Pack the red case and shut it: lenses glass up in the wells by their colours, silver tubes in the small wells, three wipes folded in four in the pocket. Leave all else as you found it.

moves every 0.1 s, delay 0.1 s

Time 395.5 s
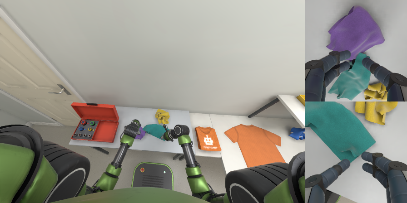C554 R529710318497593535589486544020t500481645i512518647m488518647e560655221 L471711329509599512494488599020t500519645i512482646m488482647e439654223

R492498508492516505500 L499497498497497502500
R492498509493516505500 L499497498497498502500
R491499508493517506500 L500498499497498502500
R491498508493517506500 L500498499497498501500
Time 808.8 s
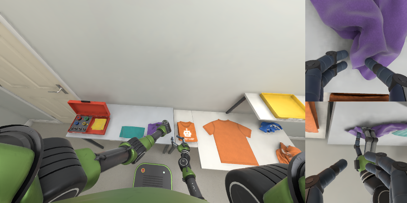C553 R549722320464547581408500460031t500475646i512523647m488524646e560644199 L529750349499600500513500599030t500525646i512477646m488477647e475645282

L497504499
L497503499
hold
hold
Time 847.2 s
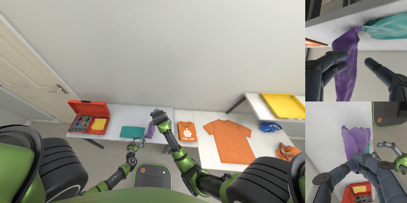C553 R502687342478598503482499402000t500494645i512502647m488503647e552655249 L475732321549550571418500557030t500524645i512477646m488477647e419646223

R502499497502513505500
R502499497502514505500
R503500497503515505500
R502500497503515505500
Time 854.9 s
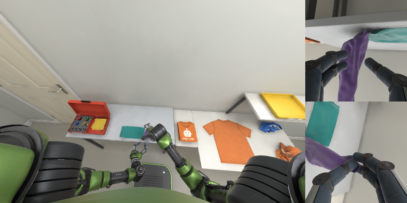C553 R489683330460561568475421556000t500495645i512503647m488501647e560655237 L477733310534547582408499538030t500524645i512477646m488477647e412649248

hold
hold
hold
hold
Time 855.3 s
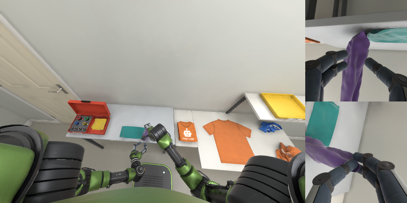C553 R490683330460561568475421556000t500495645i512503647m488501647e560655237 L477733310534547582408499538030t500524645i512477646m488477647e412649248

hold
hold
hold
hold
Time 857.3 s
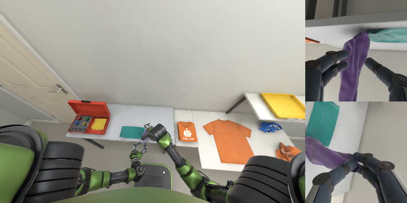C553 R490683330460561568475421556000t500495645i512503647m488501647e560655237 L477733310534547582408499538030t500524645i512477646m488477647e412649248

hold
hold
hold
hold
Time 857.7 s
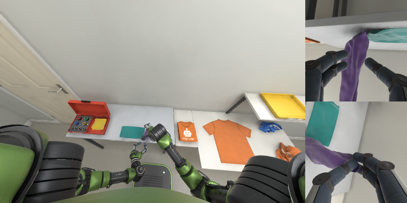C553 R490683330460561568475421556000t500495645i512503647m488501647e560655237 L477733310534547582408499538030t500524645i512477646m488477647e412649248

hold
hold
hold
hold
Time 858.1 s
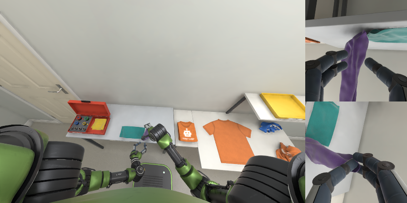C553 R490683330460561568475421556000t500495645i512503647m488501647e560655237 L477733310534547582408499538030t500524645i512477646m488477647e412649248

hold
hold
hold
hold
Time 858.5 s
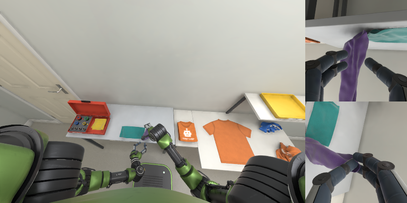C553 R490683330460561568475421556000t500495645i512503647m488501647e560655237 L477733310534547582408499538030t500524645i512477646m488477647e412649248

hold
hold
hold
hold
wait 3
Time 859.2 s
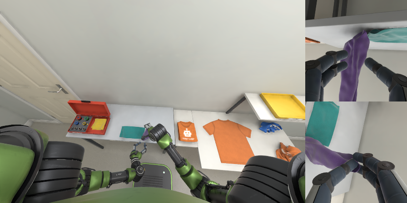C553 R490683330460561568475421556000t500495645i512503647m488501647e560655237 L477733310534547582408499538030t500524645i512477646m488477647e412649248

hold
hold
hold
hold
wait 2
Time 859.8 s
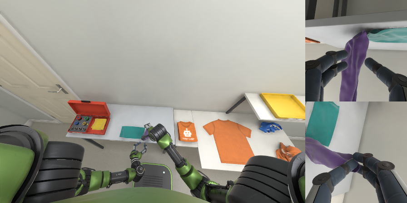C553 R490683330460561568475421556000t500495645i512503647m488501647e560655237 L477733310534547582408499538030t500524645i512477646m488477647e412649248

hold
hold
hold
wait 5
R500500499501499498500
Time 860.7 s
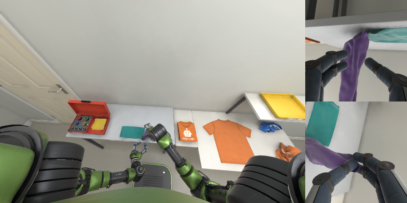C553 R490683330460561568475421556000t500495645i512503647m488501647e560655237 L477733310534547582408499538030t500524645i512477646m488477647e412649248

R500500499502497497500
R499499499502494494500
R499499500503493492500
R499499500504491490500
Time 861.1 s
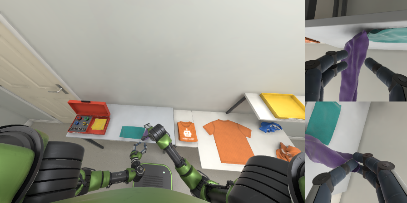C553 R489683330460562567468422553000t500495645i512503647m488501647e560655237 L477733310534547582408499538030t500524645i512477646m488477647e412649248

R499500500504490489500
R499499500504490489500
R499499500505490488500
R499499500505489488500
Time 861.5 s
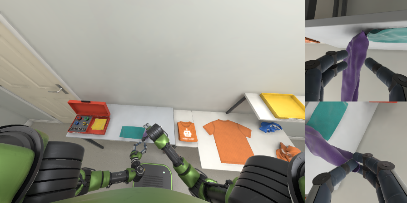C553 R489683331460564565450425543000t500495645i512502647m488501647e558655240 L477733310534547582408499538030t500524645i512477646m488477647e412649248

R499499500505489488500
R499499500505489488500
R499500500505490488500
R499500500505490488500
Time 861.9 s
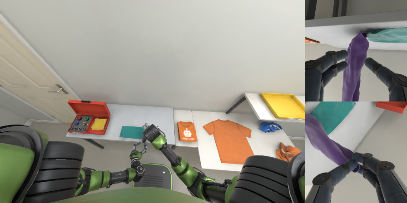C553 R488683331461566564434432531000t500495645i512502647m488501647e557655241 L477733310534547582408499538030t500524645i512477646m488477647e412649248

R499499500504490489500
R499499500504489489500
R499499500504489488500
R499499500504489488500
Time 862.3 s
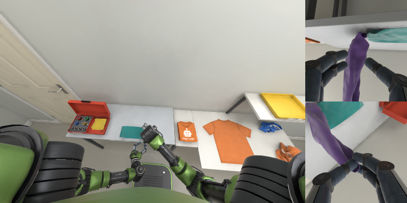C553 R488683331463569562421441518000t500495645i512502647m488502647e556655243 L477733310534547582408499538030t500524645i512477646m488477647e412649248

R500499501504488489500
R500500501503488490500
R500500500502487490500
R499499500502487490500
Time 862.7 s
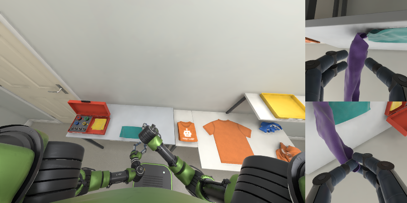C553 R487683332463572559412452503000t500495645i512502647m488502647e555655243 L477733310534547582408499538030t500524645i512477646m488477647e412649248

R499499500502487490500
R499499501501487490500
R500499501501487490500
R499499501501487490500
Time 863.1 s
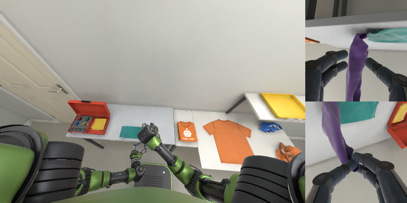C553 R487683332463575555408462490000t500495645i512502647m488502647e554655244 L477733310534547582408499538030t500524645i512477646m488477647e412649248

R499499500502487490500
R499499500502487490500
R500500500502487491500
R500500501501487491500
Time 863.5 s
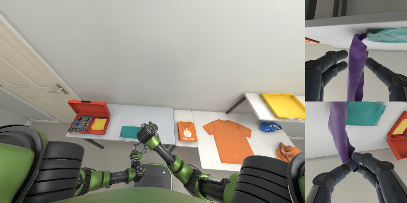C553 R486683332464579550407474474000t500495645i512502647m488502647e554655245 L477733310534547582408499538030t500524645i512477646m488477647e412649248

R500500500501487490500
R499499500502487490500
R499499500502486490500
R499499501501486491500
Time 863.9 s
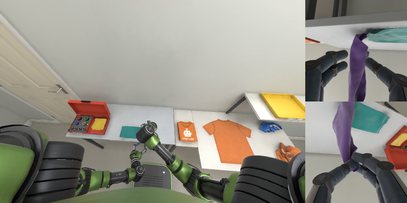C553 R486683333466583545411487457000t500495645i512501647m488502647e553655245 L477733310534547582408499538030t500524645i512477646m488477647e412649248

R500499501500486492500
R500499501499486493500
R500499500499485493500
R499499501499485493500
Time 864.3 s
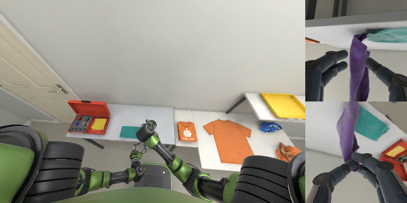C553 R486683333467586539418494443000t500495645i512501647m488502647e552655246 L477733310534547582408499538030t500524645i512477646m488477647e412649248

R500499501499485493500
R500499501499485493500
R500499500499485493500
R499499500499485493500
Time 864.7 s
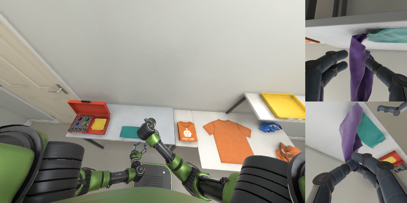C553 R485683334468590531430500429000t500495645i512501647m488502647e552655246 L477733310534547582408499538030t500524645i512477646m488477647e412649248

R499499500500485493500
R499500500499485493500
R500500501499485493500
R500499501499485493500
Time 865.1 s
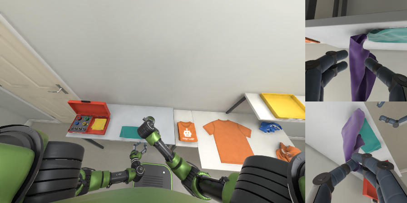C553 R485683334472593523447505416000t500495645i512501647m488502647e551655248 L477733310534547582408499538030t500524645i512477646m488477647e412649248

R500499501499485494500
R500499500499487494500
R500500500500489495500
R500500499500491496500
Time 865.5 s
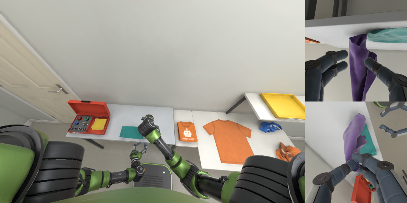C553 R485683334476595518462507408000t500495644i512501647m488502647e550655249 L477733310534547582408499538030t500524645i512477646m488477647e412649248

R500500499500493497500
R500499499
hold
hold
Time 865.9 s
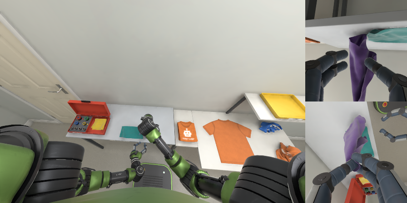C553 R485683334477596516468508406000t500495644i512501647m488502647e550655249 L477733310534547582408499538030t500524645i512477646m488477647e412649248

hold
hold
hold
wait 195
L499499503500498500500t500502500i500498500m500497500
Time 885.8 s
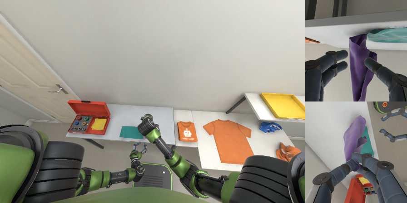C553 R485683334477596516468508406000t500495644i512501647m488502647e550655249 L477733310534547582408499538030t500524645i512477646m488477647e412649248

L497498507501496500500
L495498512502494499500m500498500
L494498514502493499500i500499500
L493498515503493499500
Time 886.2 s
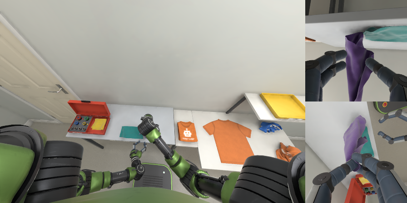C553 R485683334477596516468508406000t500495644i512501647m488502647e550655249 L475733314529545584405500532034t500526645i512475646m488475647e414649245

L493497516503492499500
L492497516503492500500
L493497516503492500500
L494498513502493500500
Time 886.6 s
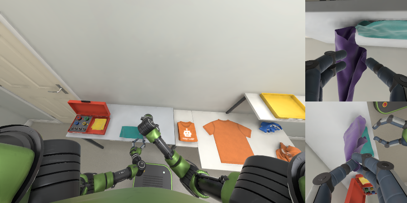C553 R485683334477596516468508406000t500495644i512501647m488502647e549655249 L472732320521542588403499523034t500526645i512475646m488475647e419650242

L496498510502494499500
L497499505
L499499502
hold
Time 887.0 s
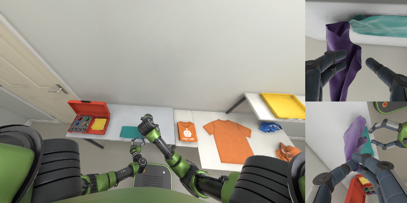C553 R485683334477596516468508406000t500495644i512501647m488502647e549655249 L471731323517541590402500518034t500526645i512475646m488475647e421651241

hold
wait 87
L500499499500502500500t500498500i500501500m500501500
L500498500500504500500t500494498i500505499m500505499
L498497500500507500500t500497500i500502500m500502500
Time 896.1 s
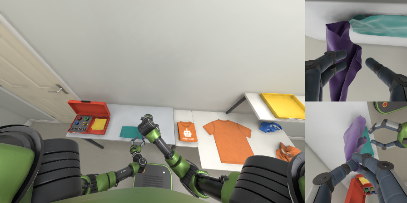C553 R485683334477596516468508406000t500495644i512501647m488502647e549655249 L471731323518541589402500520030t500524645i512476646m488476646e421651240

L498495501500510500500t500493498i500506499m500506499
L497495501500512500500t500499500i500501500m500502500
L497494501500513500500t500502501i500499500m500499500
L497494501501513500500i500498501
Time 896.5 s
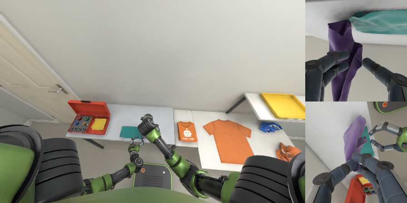C553 R485683334477596516468508406000t500495644i512501647m488502647e549655249 L470730324530541586406500533024t500521644i512479646m488480646e418649234

L497493501501514500500t500503501
L497493502501514500500
L497494501500514500500
L498493502500514500500
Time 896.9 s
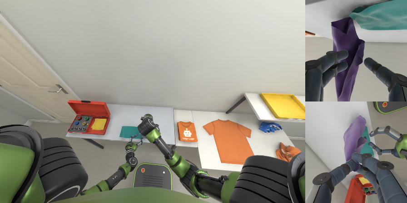C553 R485683334477596516468508406000t500495644i512501647m488502647e550655249 L469728325543540581412500547028t500523645i512478647m488478646e420647225

L497494501500513500500
L498494501501512500500
L498495500501511500500
L499497500500510501500
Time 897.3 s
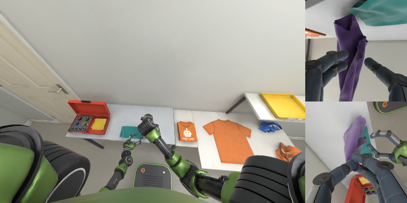C553 R485683334477596516468508406000t500495644i512501647m488502647e549655249 L469725326555540573420500560029t500524645i512478647m488477646e432645214

L499499500499508501500
hold
hold
hold
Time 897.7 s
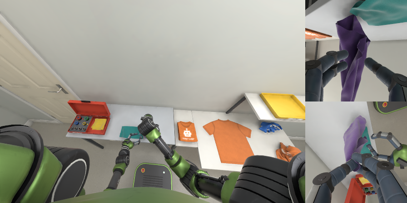C553 R484683334477596516468508406000t500495644i512501647m488502647e549655249 L468725326561541568425500567029t500524645i512478647m488477646e442645211

hold
hold
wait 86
L501499500
L502499501499500501500
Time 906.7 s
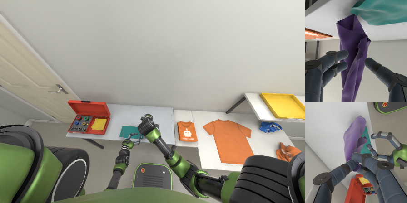C553 R485683334477596516468508406000t500495644i512501647m488502647e549655249 L468725326561541568426499567029t500524645i512478647m488477646e442645211

L503499503
L504500504499500501500
L504500505499500501500
L505500505498500501500
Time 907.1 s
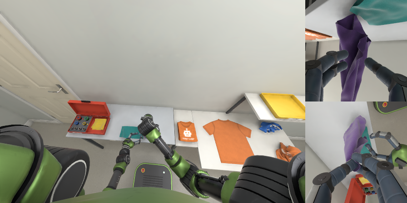C553 R485683334477596516468508406000t500495644i512501647m488502647e549655249 L469725327560542568426500567029t500524645i512478647m488477646e440646212

L505500505498500501500
L506500505498500501500
L505500506499500502500
L506500506499500502500
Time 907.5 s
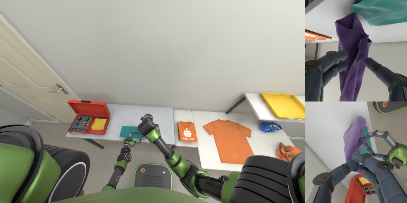C553 R485683334477596516468508406000t500495644i512501647m488502647e549655249 L471725329560545567426500567029t500524645i512478647m488477646e438646214

L505500505
L505500503498500501500
L503500502
L502499502
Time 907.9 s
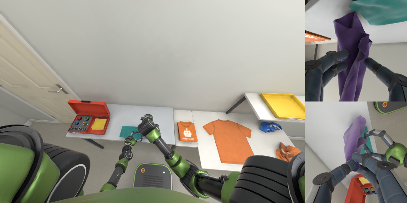C553 R485683334477596516468508406000t500495644i512501647m488502647e549655249 L473725331559547566426500567029t500524645i512478647m488477646e436647216

L501499501
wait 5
L501500499
hold
hold
hold
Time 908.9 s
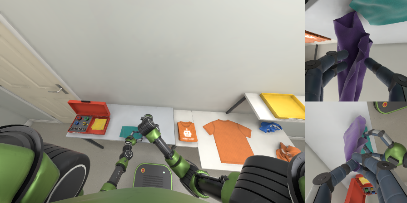C553 R485683334477596516468508406000t500495644i512501647m488502647e549655249 L473725331559547566426500567029t500524645i512478647m488477646e436647216

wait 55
L500499500t500495500i500506500m500504500
L500500501
L500500502t500495500i500506500m500504500
Lt500495500i500506500m500504500
Lt500495500i500506500m500504500
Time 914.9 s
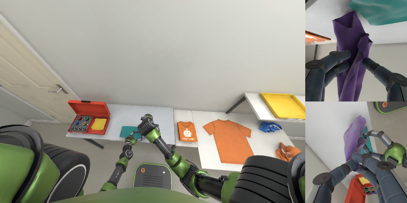C553 R485683334477596516468508406000t500495644i512501647m488502647e549655249 L473726332559547566426500567019t500518645i512484647m488481646e437647217

L501500500t500495500i500506499m500504500
Lt500495500i500506499m500504500
Lt500495500i500505500m500504500
Lt500495500i500504500m500504500
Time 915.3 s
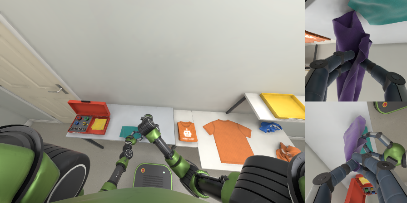C553 R485683334477596516468508406000t500495644i512501647m488502647e549655249 L473726332559547566426500567008t500513645i512490646m488485646e437647217

Lt500495500i500504500m500504500
Lt500495500i500505500m500504500
L500499499t500495500i500505500m500504500
Lt500495500i500505500m500504500
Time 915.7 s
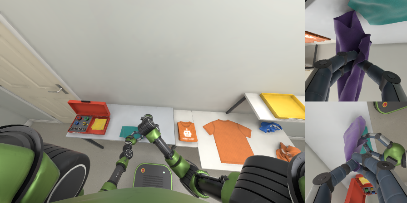C553 R485683334477596516468508406000t500495644i512501647m488502647e549655249 L473726332559547566426500567000t500507646i512494647m488490646e437647217

Lt500494499i500505499m500505500
Lm500505500
Lt500497499i500504499m500506500
Li500504498m500507499
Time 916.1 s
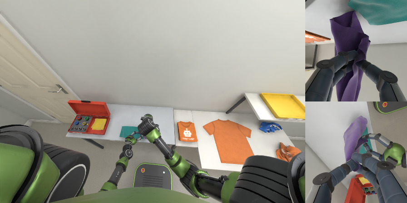C553 R485683334477596516468508406000t500495644i512501647m488502647e549655249 L473726332559547566426500567000t500506647i512495648m488494648e437647217

L500500499t500492497i500507497m500505498
L500501500t500486493i500512494m500509495
L500503500t500481490i500516493m500513493
L500504500t500481490i500516492
L499505500
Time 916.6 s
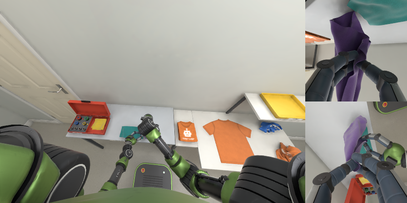C553 R485683334477596516468508406000t500495644i512501647m488502647e549655249 L473726332559547566426500567000t500505647i512496648m488495647e437648217

L499505500
L499505501
L499506501i500515493
L498507501
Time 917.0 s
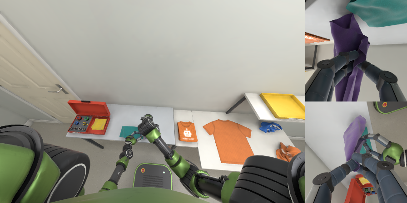C553 R484684334477596516468508406000t500495644i512501647m488502647e549655249 L472728333559547566426500567000t500505647i512496648m488494647e438648219

L498507500
L499507500
L499507499
L499507499
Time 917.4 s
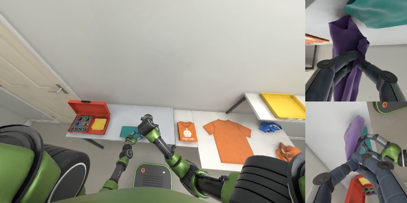C553 R484684334477596516468508406000t500495645i512501647m488502647e549655249 L472729334559546566426500567000t500505646i512496648m488494647e439649220

hold
L499504498
hold
hold
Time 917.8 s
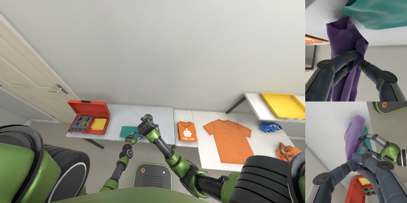C553 R484684334477596516468508406000t500495645i512501647m488502647e549655249 L472730334559546566426500567000t500505646i512496648m488494647e440649220

hold
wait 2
L500499499500500500500
hold
hold
